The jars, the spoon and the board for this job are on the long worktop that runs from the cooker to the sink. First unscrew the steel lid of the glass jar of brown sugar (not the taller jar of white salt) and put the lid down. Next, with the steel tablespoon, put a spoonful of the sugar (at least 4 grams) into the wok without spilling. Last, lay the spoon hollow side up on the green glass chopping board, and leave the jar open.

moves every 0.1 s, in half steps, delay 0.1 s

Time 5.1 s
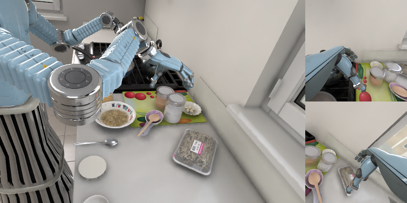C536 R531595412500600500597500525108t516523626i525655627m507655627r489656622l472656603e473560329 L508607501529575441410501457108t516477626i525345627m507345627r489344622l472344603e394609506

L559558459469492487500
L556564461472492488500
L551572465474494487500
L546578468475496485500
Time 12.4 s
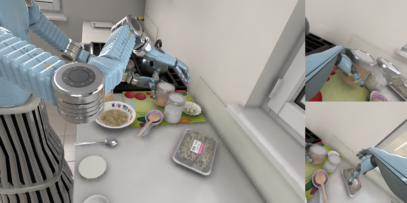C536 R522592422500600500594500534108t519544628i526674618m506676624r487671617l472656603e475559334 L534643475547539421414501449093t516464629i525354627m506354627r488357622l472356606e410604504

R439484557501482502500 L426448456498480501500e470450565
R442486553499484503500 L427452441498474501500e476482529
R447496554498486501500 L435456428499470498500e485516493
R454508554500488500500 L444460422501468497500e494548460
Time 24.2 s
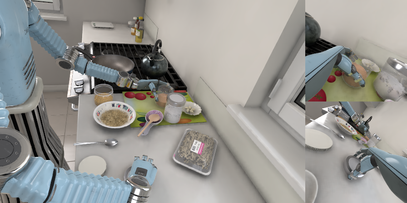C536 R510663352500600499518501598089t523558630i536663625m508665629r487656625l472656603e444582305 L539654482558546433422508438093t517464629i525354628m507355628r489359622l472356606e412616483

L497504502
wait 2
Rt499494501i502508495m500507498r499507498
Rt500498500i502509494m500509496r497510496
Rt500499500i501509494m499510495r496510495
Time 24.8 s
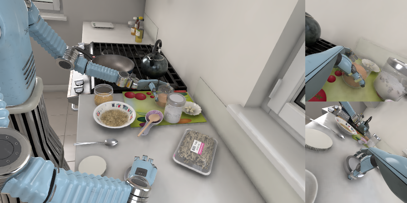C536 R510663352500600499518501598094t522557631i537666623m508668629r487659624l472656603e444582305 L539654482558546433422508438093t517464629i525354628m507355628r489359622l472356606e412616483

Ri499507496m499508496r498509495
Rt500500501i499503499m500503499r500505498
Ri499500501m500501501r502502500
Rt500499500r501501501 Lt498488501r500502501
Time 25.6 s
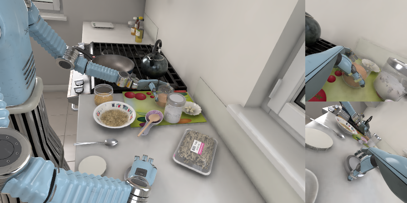C536 R510664352500600498518502598103t522555631i537672619m507676626r485672619l472656603e444582305 L539654482558546433422508438093t517464629i525354628m507355628r489359622l472356606e412616483

hold
R501500502
hold
R501500502
hold
hold
L501498502
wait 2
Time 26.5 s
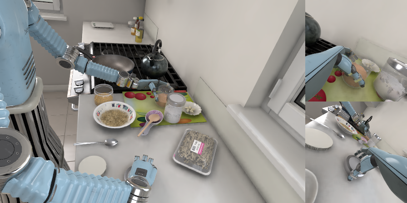C536 R511664352500600498518502598103t522555631i537672619m507676626r485672619l472656603e444582305 L540654482558546433422507438093t516464629i525354628m507355628r489358622l472356606e413615484

L497500499
hold
L500498500
hold
hold
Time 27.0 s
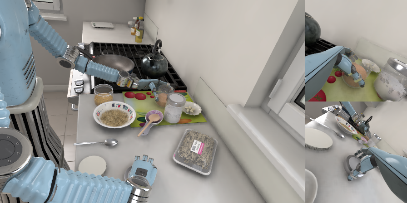C536 R510664352500600498518502598103t522555631i537672619m507676626r485672619l472656603e444582305 L540654482558546433422507438093t516464629i525354628m507355628r489358622l472356606e413615484

hold
R500490500 Lt500491501i499511502m500504500
R500476500 L500500500t500497501i500504501m500501500r500501500
R500456500i496501500 Lt500500501i500499500m500499500r500499500l500499500
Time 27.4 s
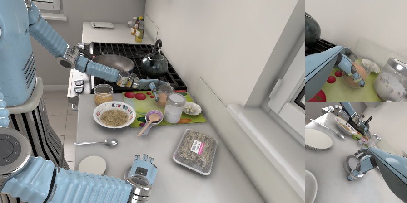C536 R511661352500600498518502598103t522555631i537672619m507676626r485672619l472656603e444580304 L540654482558546433422507438094t516465629i525354628m507355628r489358622l472356606e413615484

R500438500i494501499m499500499r501500499 Lt500500498i500497500m500497500r500497500l500497500
R497422495i494501499 Lt500506498i500495500m500495500r500496500l500495500
R495412489i494501499r501500499 L498496501t500512497i500491500m500491500r500490500l500489496
R494404485501498502500i495501500m499501499r501500499e487434475 L493490505i500492500l500494498
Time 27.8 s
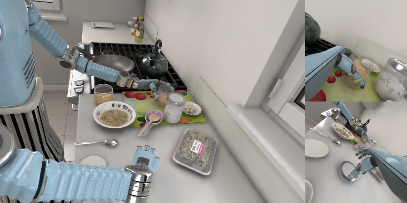C536 R510642350500600498518502598104t522555631i529674618m507676625r486672618l472656603e441570298 L539654482558546433422508438108t516473627i525346628m507347628r489351623l472346604e413616484

R492404479501496502500e487432478 L490482510t500510498i500496500r500492500l501498500
R489406471503492501500m500500499e489442484 L483466517t500504499r500495500
R486414466503488501500 L479452522500504500500i500502500l500500501
R488434469503490501500 L479444519503510505500l499498498
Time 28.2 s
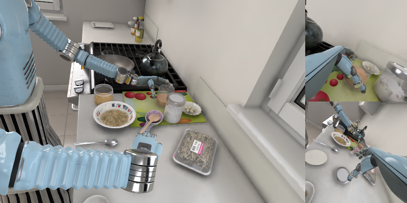C536 R508624345500600499513501599104t522555631i526674619m506676624r487672618l472656603e438556294 L536647485558546432422508438108t516478626i525344628m507345628r489344623l473346605e410608499

R492458479503494501500 L479444512506518508500t500499500
R498480490 L478440510508524512500
L479436505511528512500
L479434505512530514500
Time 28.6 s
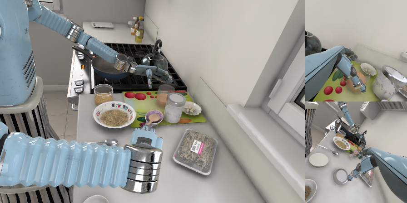C536 R507618342500600500510500599104t522555631i526674619m506676624r487672618l472656603e437554293 L531635487543554428413505451108t516477626i525345628m507345628r489344623l473348606e410587518

L479434505511530512500
L482446505508524512500
L487464502506516508500
L496480501
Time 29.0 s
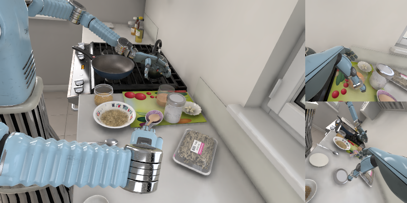C536 R507619342500600500510500599104t522555631i526674619m506676624r487672618l472656603e438554293 L526624488526562426406500467108t516477626i525345628m507345628r489344623l473348606e412568525

hold
L502498499500502500500
L500498500
hold
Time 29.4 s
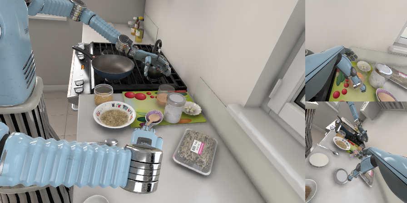C536 R507619342500600500510500599104t522555631i526674619m506676624r487672618l472656603e437554293 L526624488525562425405500468108t516477626i525345628m507345628r489344623l473348606e412567525

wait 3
Lr499510502l500498499
Lr499546501l501522511
Lr500576481l506566508
Lr502576455l508587476
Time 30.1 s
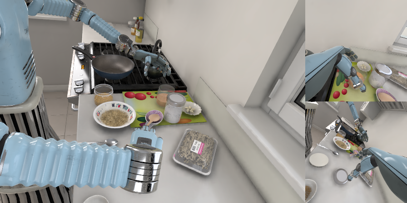C536 R507619342500600500510500599104t522555631i526674619m506676624r487672618l472656603e437554293 L526624488525562425405500468108t516477626i525345628m507345628r488391622l474375618e412567525

Lr501546450l505564450
Lr501516473l502527453
Lr501503493l501504479
Lr501501497
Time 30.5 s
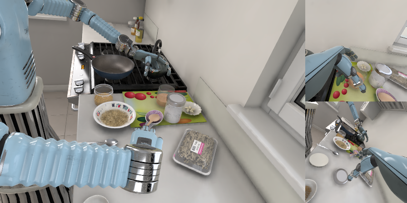C536 R507619342500600500510500599104t522555631i526674619m506676624r487672618l472656603e437554293 L526624488525562425405500468108t516477627i525345628m507345628r490436577l479440568e412567525

Lr501501497l502500497
hold
L497500495502502499500t500493502i500511500m500512500r500500497l501499496
L491500487503506498500t500490502
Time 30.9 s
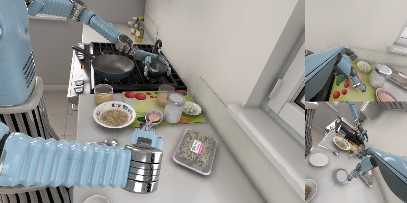C536 R507619342500600500510500599104t522555631i526674619m506676624r487672618l472656603e437554293 L526624487524562426405501469106t516474627i525352628m507351628r491437573l480439564e412567525

L482500474507514495500t500489500i500511500m500511500
L471502459512522492500t500490499i500511499m500511499
L462500441515530490500t500489500i500511500m500511500
L451502427519538489500i500512500m500512500
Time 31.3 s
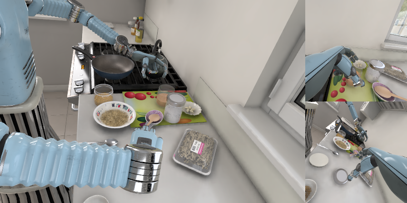C536 R507619342500600500510500599104t522555631i526674619m506676624r487672618l472656603e438554293 L520624479516567428401507484082t516463629i525364627m507364627r491437572l480439563e408570526

L447502420521542488500t500494499i500512500m500512500e478526500
L447502420520542486500t500495498i500512500m500512500e482526498
L448502422518540487500i500512500m500512500e491518497
L447502420518540487500t500489500i500512500m500512500
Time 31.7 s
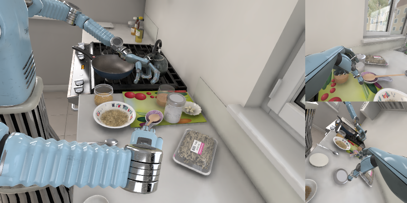C536 R507619342500600500510500599104t522555631i526674619m506676624r487672618l472656603e438554293 L508625462502577436403517517061t516456628i525379627m506378627r491437572l480439563e405574526

L446504418521542488500t500488500i500512500m500512500
L447502420521542488500t500488500i500505500m500506500
L447500420519540489500t500488499i500505500m500505500
L447502420519540489500t500488499m500503500
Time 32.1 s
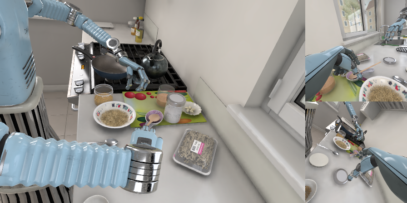C536 R507619342500600500510500599104t522555631i526674619m506676624r487672618l472656603e438554293 L495626445492586450415520548036t516442628i525389627m506389627r491437572l480439563e408574525

L446502418521542488500t500489500
L445502417520542486500t500494501e542478488
L445502417520542486500t500497500
L443502418521542488500t500498501
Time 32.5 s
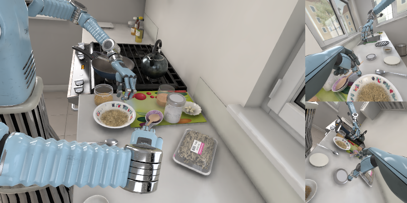C536 R507619342500600500510500599104t522555631i526674619m506676624r487672618l472656603e437554293 L481628425489595470440517578024t516432628i525391627m506391628r491437572l480439563e417569522

L445504421519540489500t499501501
L449510426518536490500
L453522433516532491500t500501500
L459534441513526491500t500498500
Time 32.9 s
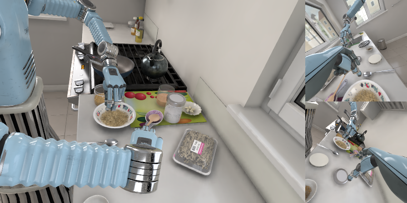C536 R507619342500600500510500599104t522555631i526674619m506676624r487672618l472656603e437554293 L471632410490599486464509593024t516432629i525391627m506391628r491437572l480439563e429565515

L464544447510520493500e540510460
L466552455507516495500e531522461
L470558460507516495500
L470562460508516494500
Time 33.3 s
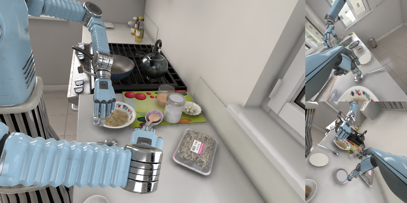C536 R507619342500600500510500599104t522555631i526674619m506676624r487672618l472656603e438554293 L465642402492599493475505597021t516430629i525391627m506391628r491437572l480439563e436570506

L473556461507514495500
L474550467507512495500
L481538476505510497500
L487522485503506498500
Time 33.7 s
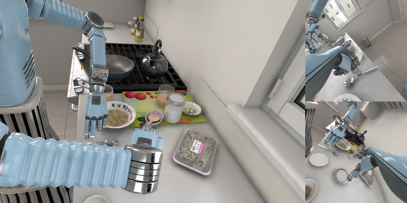C536 R507619342500600500510500599104t522555631i526674619m506676624r487672618l472656603e437554293 L459653394495600498485501599021t516430629i525391627m506391628r491437572l480439563e439578498

L493512493
hold
L500500500
hold
hold
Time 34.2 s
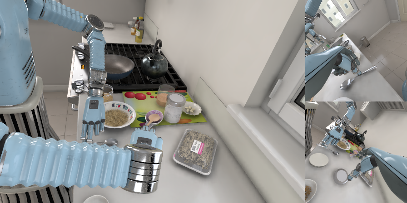C536 R507619342500600500510500599104t522555631i526674619m506676624r487672618l472656603e438554293 L459655393496600499486500599021t516430629i525391627m506391628r491437572l480439563e439579497

hold
hold
L499500503
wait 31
L500508500
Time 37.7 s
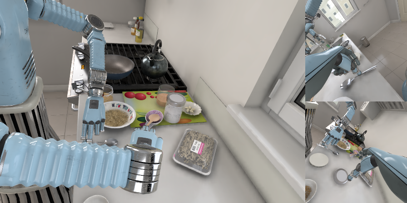C536 R507619342500600500510500599104t522555631i526674619m506676624r487672618l472656603e438554293 L459655393496600499486500599021t516430629i525391627m506391628r491437572l480439563e439579497

L500518500
L499526498
L497528499
L497526499
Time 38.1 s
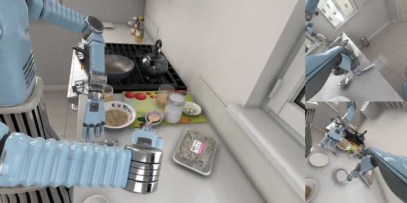C536 R507619342500600500510500599104t522555631i526674619m506676624r487672618l472656603e438554293 L458661393495600499486500599021t516430629i525391627m506391628r491437572l480439563e439582495

L498520501
L501514502
L500508500
hold
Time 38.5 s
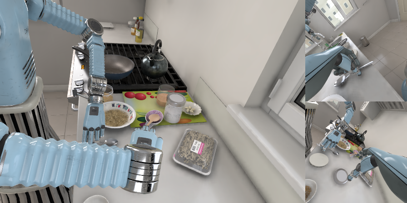C536 R507619342500600500510500599104t522555631i526674619m506676624r487672618l472656603e438554293 L458664393495600499486500599021t516430629i525391627m506391628r491437572l480439563e439583494

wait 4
L500502500
hold
Lt500502500
hold
hold
Lt501499499
Lt501494497i500504500m500505500
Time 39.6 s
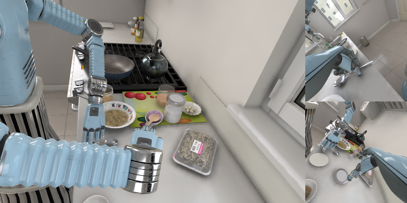C536 R507619342500600500510500599104t522555631i526674619m506676624r487672618l472656603e438554293 L459664393496600499486500599023t516431628i525391627m506391628r491437572l480439563e439583494

Lt500494498
Li500505500m500505500
Lt500499500i500504500m500505500
Li500504500m500505500
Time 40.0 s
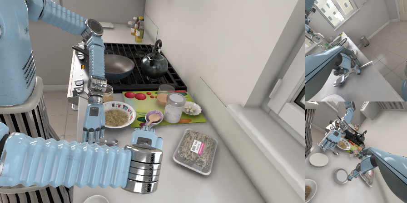C536 R507619342500600500510500599104t522555631i526674619m506676624r487672618l472656603e438554293 L458664393496600499486500599012t516425626i525396627m506397627r491437572l480439563e439583494

Lt500498500i500504500m500505500
Lt500494499i500504500m500505500
Lt500495500i500504500m500505500
Lt500501501i500504500m501500500
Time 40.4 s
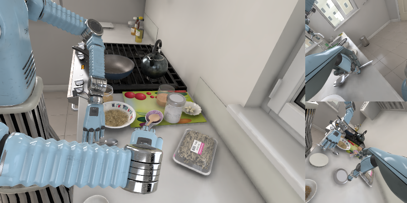C536 R507619342500600500510500599104t522555631i526674619m506676624r487672618l472656603e438554293 L458664393496600499486500599004t516423627i525401627m507403628r491437572l480439563e439583494

Lt500504501i500501500m500501499r500500499
Lt501498499i499503499m500504498r500500496l500500497
Lt501490496i499505498m499508497l501500496
Lt501488496i499506498r500500496
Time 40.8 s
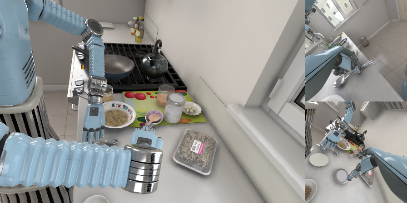C536 R507619342500600500510500599104t522555631i526674619m506676624r487672618l472656603e438554293 L459664393496600499486500599003t516424627i525404627m507405627r491437569l479439560e439583494

Lt501488495i499509498m499511497r500500496l501500496
Lt501487494r499500496
Lr499500496l501500497
Lt500493497m500507498r499500496l500500497
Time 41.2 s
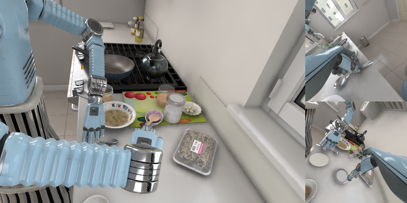C536 R507619342500600500510500599104t522555631i526674619m506676624r487672618l472656603e438554293 L459663393496600499486501599000t517417624i525408626m506408626r491437565l479439557e439583494

Lt500496498r500500496l500500497
hold
Lt500497499i499503499m499505499r500499498l501500498
R500500500 Lt500500499i500501500m499503500r499498499l501500499
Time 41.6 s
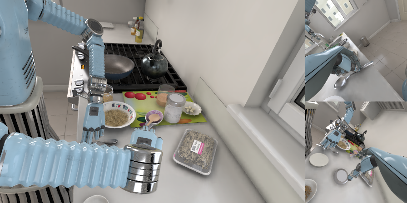C536 R507619342500600500510500599104t522555631i526674619m506676624r487672618l472656603e437554293 L459663393496600499486501599000t517418624i525408627m507409626r491437561l479438554e439583494

Lt500502501i500499500m499501500r499499501l501500501
Lt500503501r500500503l501500503
Lr500500504l501501504
Lr500500504
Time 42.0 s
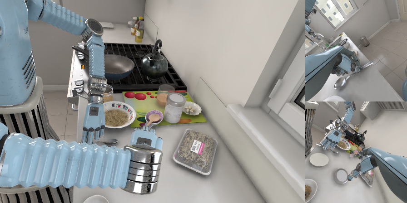C536 R507619342500600500510500599104t522555631i526674619m506676624r487672618l472656603e437554293 L459663393496600499486501599000t517419625i525407627m507408627r491437563l479439556e439583494

hold
Ll501500501
hold
Lr500500501
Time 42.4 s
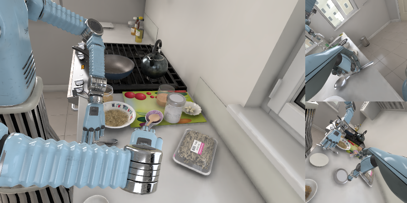C536 R507619342500600500510500599104t522555631i526674619m506676624r487672618l472656603e437554293 L459663393496600499486501599000t517419625i525407627m507408627r491437566l479439558e439583494

hold
L499506506
L499502506
L499498506
L499492503
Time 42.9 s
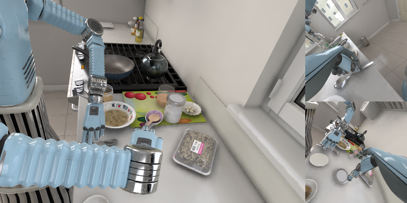C536 R507619342500600500510500599104t522555631i526674619m506676624r487672618l472656603e437554293 L459662393495600499486500599000t517421625i525407627m506409627r491437566l479439558e439583495

L501484502
L503476501i500501500
L504476502t500499500r499500500
L503480501r499500499l501500499
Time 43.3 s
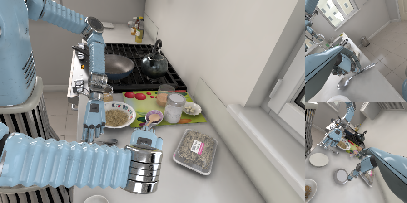C536 R507619342500600500510500599104t522555631i526674619m506676624r487672618l472656603e437554293 L459658394496600499486500599000t517421626i525408627m506409627r491437566l479439558e439580496

Lt500503501i501499501m500497501r500500505l501500505
hold
Ll501500504
hold
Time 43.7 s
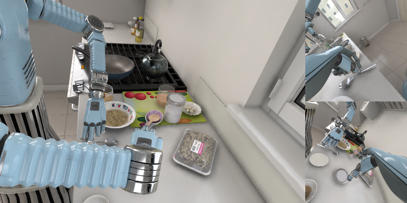C536 R507619342500600500510500599104t522555631i526674619m506676624r487672618l472656603e437554293 L459657393496600499486500599001t517424626i526407628m506407627r491437571l479440563e440580496

hold
Lt500504501i499501500
Lt500499499i499504498m500503498r500500498l501500498
Lt500493497i498507497m500506497r500501496l501500496
Lt501489496i498507497m499508497
Lt500505501i501494502m500493502r499500500l501500499
Lt500508503i502484502m501481502r499500503l500500502
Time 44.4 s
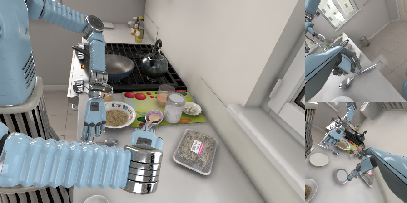C536 R507619342500600500510500599104t522555631i526674619m506676624r487672618l472656603e437554293 L459657393496600499486500599000t516421625i525410626m506411626r491438568l480440559e440580496

Lm501481502
Li500487500r500499503l501500502
hold
hold
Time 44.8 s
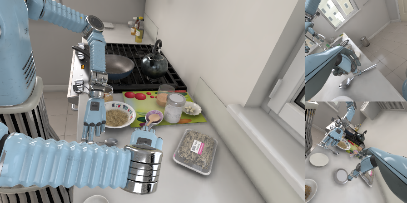C536 R507619342500600500510500599104t522555631i526674619m506676624r487672618l472656603e437554293 L459657393496600499486500599020t516429628i526393627m507392627r491437571l479440562e440580496

hold
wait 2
L498502501
L498508501
L498514501
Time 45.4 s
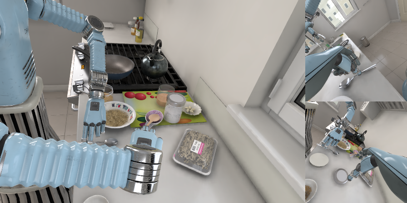C536 R507619342500600500510500599104t522555631i526674619m506676624r487672618l472656603e437554293 L459658393496600499486500599021t516429628i526392627m507392627r491437572l480440562e440580496

L498520501
L498522501
L498520501500498500500
L498514501
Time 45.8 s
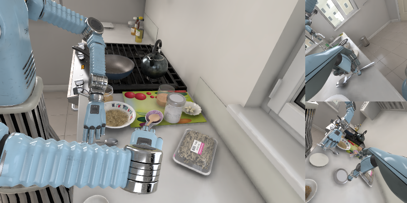C536 R507619342500600500510500599104t522555631i526674619m506676624r487672618l472656603e437554293 L459663394495600499485500599021t516429628i526392627m507392627r491437572l480440562e439583495

L498510501
hold
L500502500
hold
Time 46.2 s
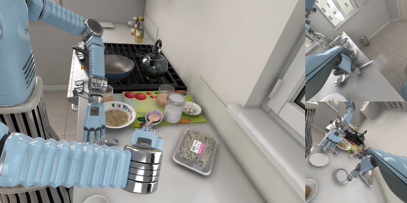C536 R507619342500600500510500599104t522555631i526674619m506676624r487672618l472656603e437554293 L459664394496600499485500599021t516429628i526392627m507392627r491437572l480440562e439583494

hold
Lt500496498i500505500m500505500
hold
L500502500i500505500m500505500
Lt500494500i500505500m500505500
L498500501i500505500m500505500
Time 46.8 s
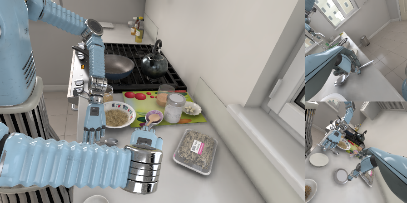C536 R507619342500600500510500599104t522555631i526674619m506676624r487672618l472656603e437554293 L459664394496600499485500599011t516425626i526397627m507397627r491437572l480440562e439584494

Li500505500m500505500
Lt500499500i500505500m500505500
Lt500495498i499502499m500501499
Lt501489496i499504498m500504498r500500497l500500497
